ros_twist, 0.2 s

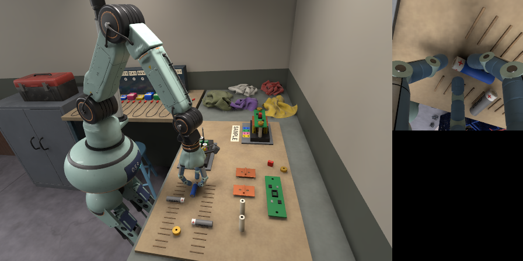R 392 -128 889, 0 0 -100, -3 -100 0, 29, tips 0 -22 146, 19 11 146, -20 12 146. Base. Camera 570 -714 1455, -22 84 -50, 97 20 -9

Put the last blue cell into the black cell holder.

twist: {linear: {x: 0.002, y: 0.015, z: -0.045}, angular: {x: 0.01, y: 0.00, z: 0.05}}
gripper: {position: 0.021}
thumb: {thumb_x: 0.000, thumb_y: 0.010, thumb_z: 0.000}
index: {index_x: -0.010, index_y: -0.007, index_z: 0.000}
middle: {middle_x: 0.008, middle_y: -0.005, middle_z: 0.000}
cmd_vel: {linear: {x: 0.000, y: 0.000}, angular: {z: 0.00}}
